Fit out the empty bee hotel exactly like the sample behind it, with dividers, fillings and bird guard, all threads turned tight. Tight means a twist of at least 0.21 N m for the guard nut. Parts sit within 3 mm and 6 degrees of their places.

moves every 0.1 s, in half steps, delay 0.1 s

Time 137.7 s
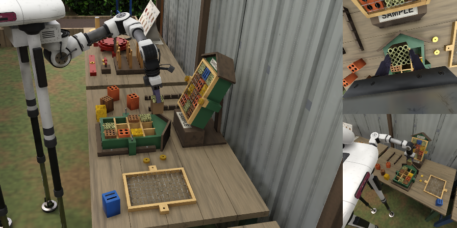C531 R489696600519598505525500403050e447632679

R474548425
R484546455
R493536480499502498500
R498522494
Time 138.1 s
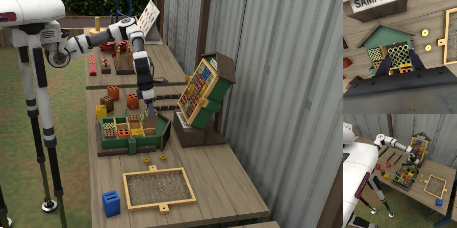C531 R484705587519598505523500403050e452636671

R499510498
hold
hold
hold
hold
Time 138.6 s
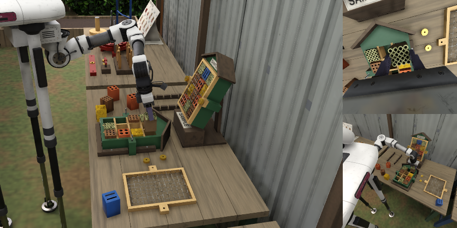C531 R484707586520598504522500402050e452636671

hold
R503516498506500508500
R506532495510500517500
R506532495508500514500
R504518499504500505500
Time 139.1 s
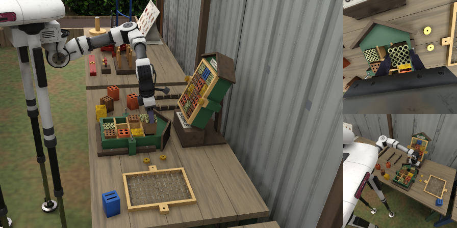C531 R485711586512599509522506403050e454639666

R503506500
R503504498
R502510499496500495500
R498516501494500492500
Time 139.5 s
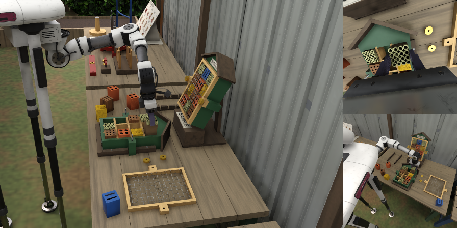C531 R486712586512599509522507403050e454640666

R492528503492500489500
R492540503493500490500
R494548502
R498546501
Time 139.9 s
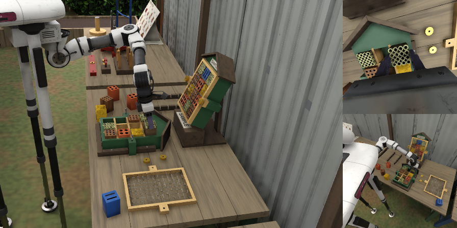C531 R484719586519598504522500402050e454642669

R498538501
R498530501
R500518500
R500510500
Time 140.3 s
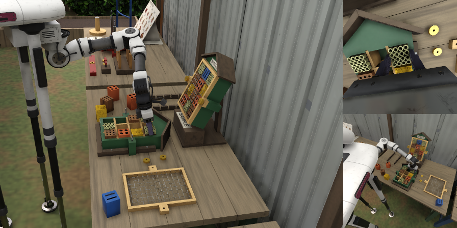C531 R484727586519598504522500402050e455646669

hold
hold
R500502500500500500513
hold
hold
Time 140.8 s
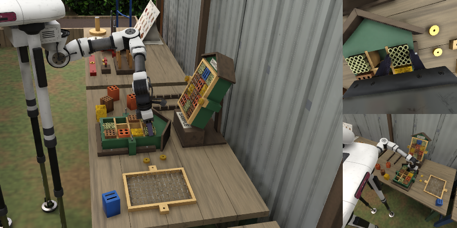C531 R484727586519598504522500402052e455646669

R500502500
hold
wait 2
R500490500
R500478497
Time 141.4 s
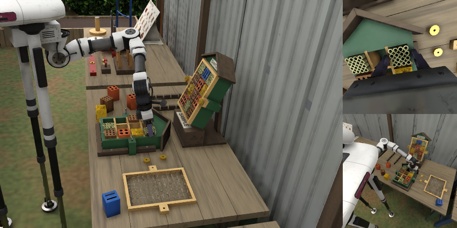C531 R484727586519598504522500402063e455646669

R504466485
R507462470
R511466454
R510476450
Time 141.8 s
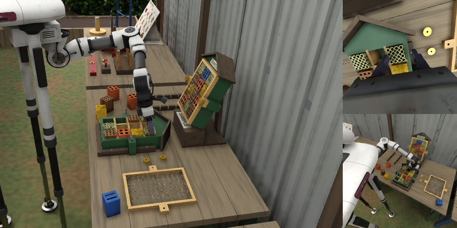C531 R485720582519598504522500402063e455644667

R511484457
R507490470
R504494485
hold
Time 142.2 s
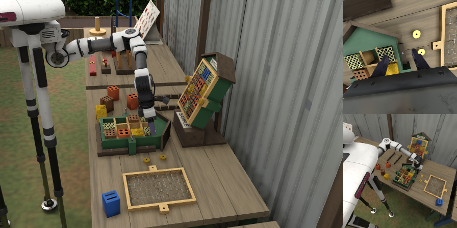C531 R487717574519598504522500402063e457643659

R500500500
hold
B499499500
B495497500
B487492501
B478486502
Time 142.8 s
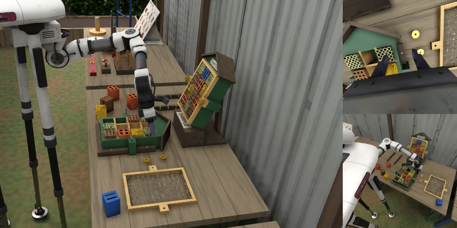C531 R487717573519598504522500402063e456643656

B468480503
B460475504
B453470504
B448467505
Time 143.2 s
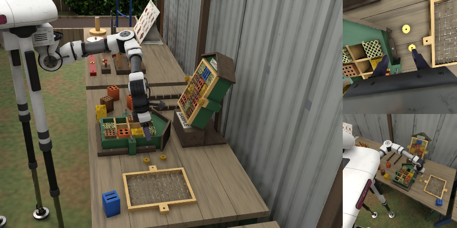C531 R481717562519598504523500403063e450643646

B444464505
B441462505
B440461505
B441462505
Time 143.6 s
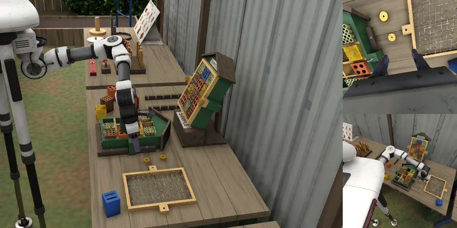C531 R471717540519598504524500403063e439643623

B443464505
B446466505
B451469505
B457472504
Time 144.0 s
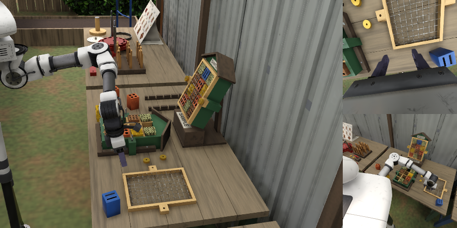C531 R460717516519598505525500403063e427643599

B464477503
B473483502
B482489502
B492495501
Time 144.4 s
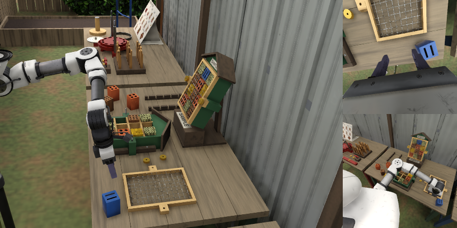C531 R453717501519598505526500404063e419643584

hold
hold
hold
hold
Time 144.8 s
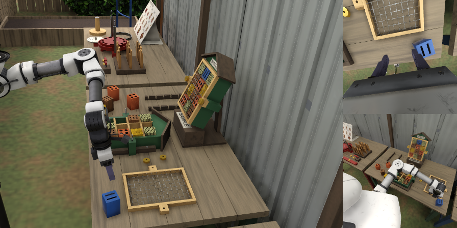C531 R453717499519598505527500404063e418643582

R500500487500518503504
R504502475499536506500
R504502465499554508500
R504502462500566510500
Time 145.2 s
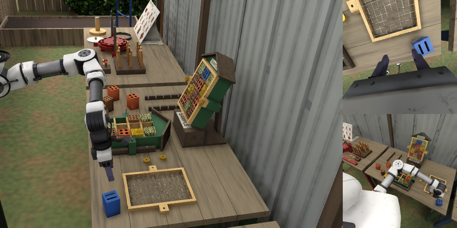C531 R453717497517598503515500401063e419644581

R505500459500572510500
R505502459502572509500
R503502460504572509500
R503502460504572509500
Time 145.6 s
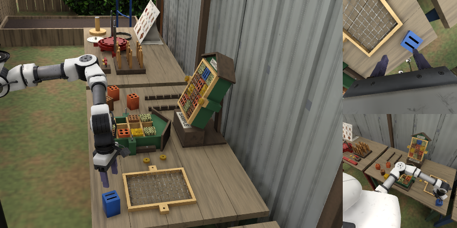C531 R454718488509600496461500408067e421649574

R503504463506574508500
R505506466506572508500
R503508470506562505500
R502508476505548504500
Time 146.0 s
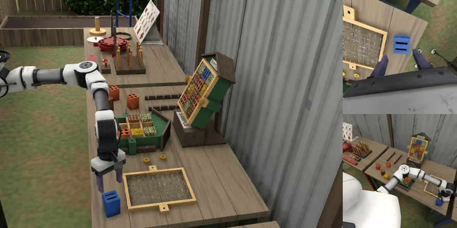C531 R454718481502600498425500434067e422652567

R502506486503528500500
hold
R502500499
hold
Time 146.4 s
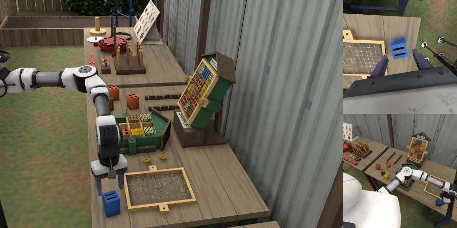C531 R455719478500600500412500453067e422653562

hold
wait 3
R500512503
R499526506
R499540506501502502500
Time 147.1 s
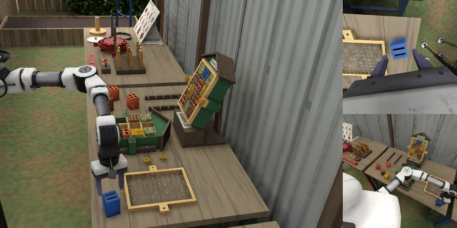C531 R455720478500600500412500453067e422654562

R500544503
R500538500
R500526500
R500514500
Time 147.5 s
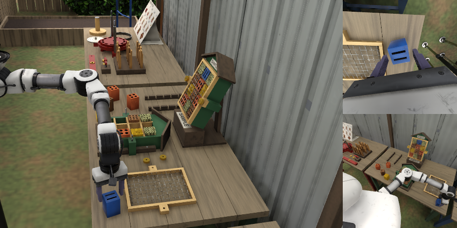C531 R455728478500600500412500453067e422658561

hold
hold
R500500500500500500474
hold
hold
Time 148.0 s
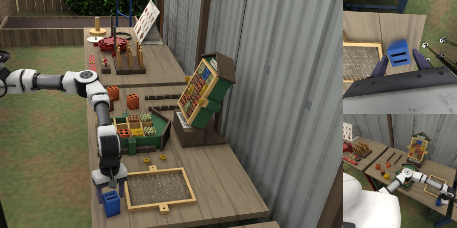C531 R455730478500600500412500453067e422659561

hold
hold
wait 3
R500488507
R501474519
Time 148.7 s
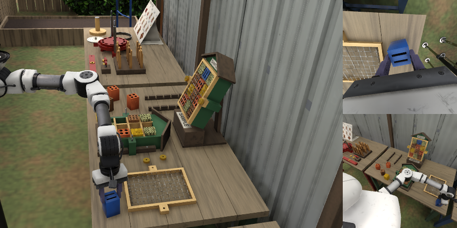C531 R455730478500600500411500453050e422658562

R502462543500502500500
R503456568500504500500
R505452591500506500500
R506450602500506500500
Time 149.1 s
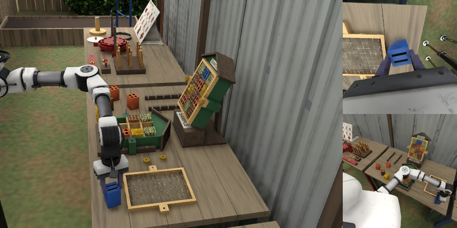C531 R455722489500600500411500455050e421653574

R505450608500506500500
R504450606501506502500
R505454608501506502500
R508456608501506502500
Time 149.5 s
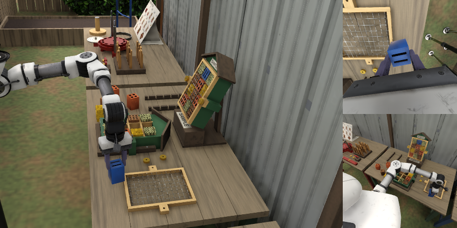C531 R456712511500600500409500459050e415647594

R512460610500508500500
R515462611500508500500
R519468613501506502500
R520470612501506502500
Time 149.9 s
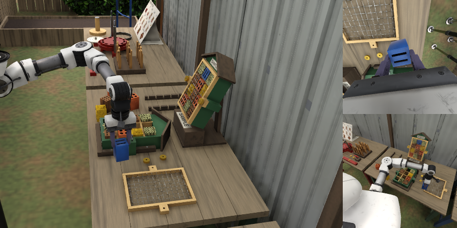C531 R458705531500600500407500464050e409644606

R524476614500506500500
R529480613502508499500
R533486612502508499500
R535490611502506499500
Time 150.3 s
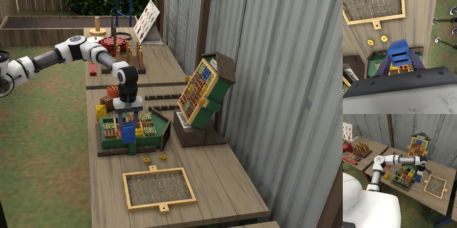C531 R463700554500600500405500468050e400642618

R538498611500506500500
R539502610500506500500
R541508609501506502500
R540512607503506500500
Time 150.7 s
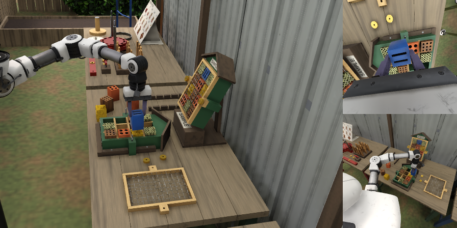C531 R472699580500600500404500473050e394644626

R535524598502506499500
R529532583502506499500
R519536553
R512530526
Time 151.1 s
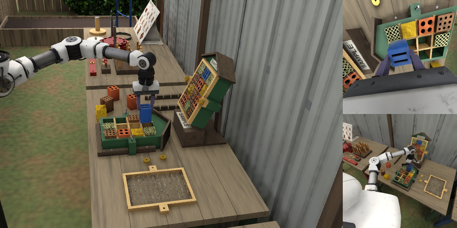C531 R478703597500600501403500477050e394647627

R504520509
hold
R500502500
hold
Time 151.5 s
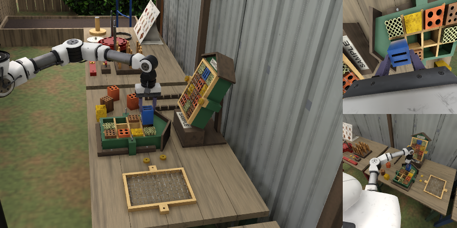C531 R480707601500600501403500477050e394650627

hold
hold
hold
R502514496506502495500
R502526493513502490500
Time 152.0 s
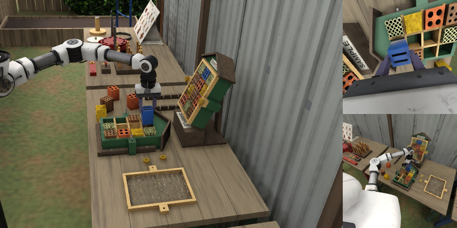C531 R480708600500600501403500477050e394650627

R501528494
R500516497
R499508496500500500500
R498504494
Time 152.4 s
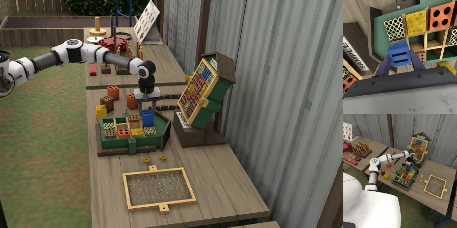C531 R480712600504600507403506478050e394651628

R498508497497500502500
R501516502492500506500
R502532503489500508500
R504544505489500508500
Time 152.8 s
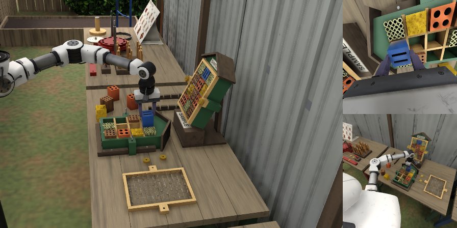C531 R480714600503600506402504478050e394652628

R501548502
R500548500
R499540498
R499530498
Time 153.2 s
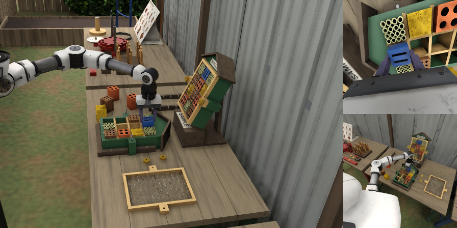C531 R481723600499600501402500478050e395658627

R499518498
R499510498
hold
hold
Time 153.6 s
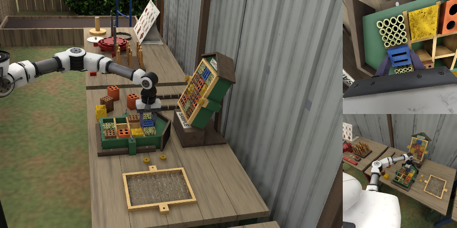C531 R481727600500600501402500478050e395660627

R499502498500500500513
hold
hold
hold
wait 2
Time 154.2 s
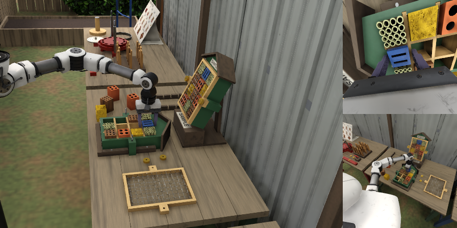C531 R481728600500600501402500478063e395660627

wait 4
R500502503
R501502504
hold
hold
hold
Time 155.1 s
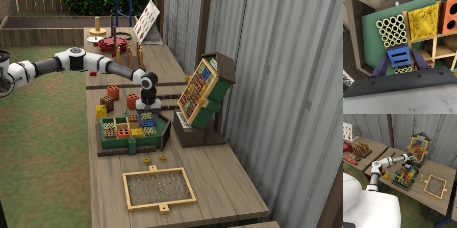C531 R481728600500600501402500478062e395660627

R500486500
R500466503500498500504
R497438510500496500500
R492424523500494500500e484470512
R482432556500490500500
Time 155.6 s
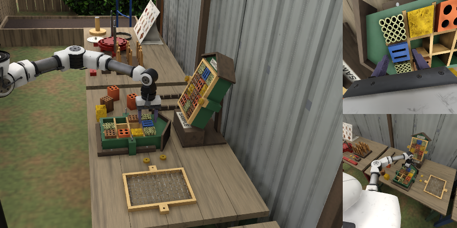C531 R480719602500600501403500477065e394655628

R470456587498486501500
R462482607498484501500
R462500610500484500500
R460510611500484500500
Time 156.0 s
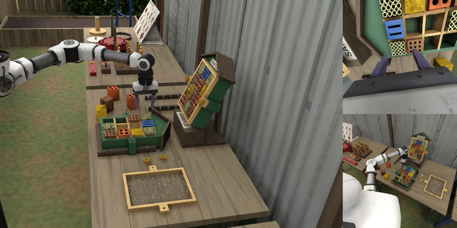C531 R475711617500600500405500469066e387653634

R460514611500486500500
R460516611500486500500
R460516611500484500500
R460518611500484500500
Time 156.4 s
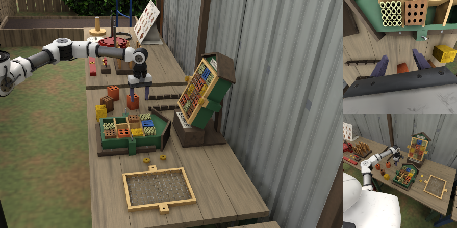C531 R466714643500600500409500458066e375655642

R460518611500486500500
R464518603500486500500
R468518588500488500500
R476516565503492500500
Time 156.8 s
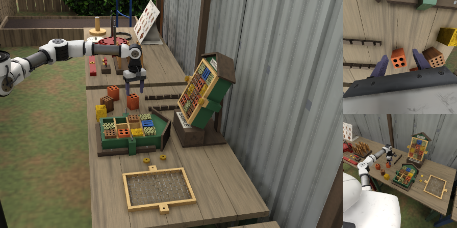C531 R458717664500600499415500448066e370657644

R485514541503496500500
R494508519
R499504508
R500500503
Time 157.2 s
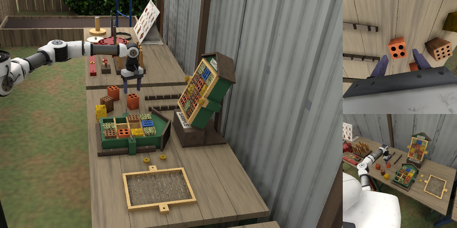C531 R456720672500600500416500446066e370658645

hold
hold
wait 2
R501510502
R504520502
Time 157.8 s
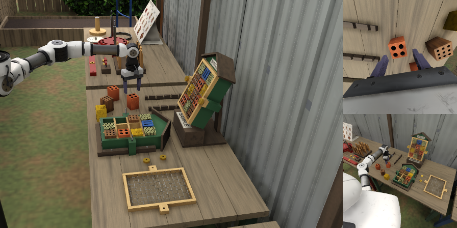C531 R456720672500600500416500446066e370658645

R504532502
R506534501
R503532500
R500522500500502500500
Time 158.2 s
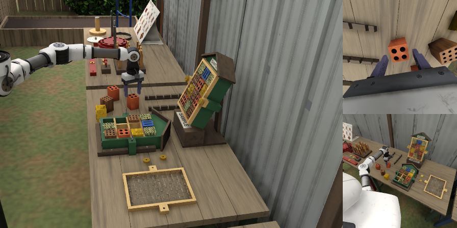C531 R457727673500600500416500446066e372662644

R498512501
hold
hold
R500500500500500500475
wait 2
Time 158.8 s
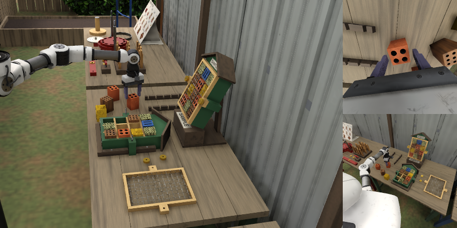C531 R457728673500600500415500447066e371662644

hold
hold
hold
hold
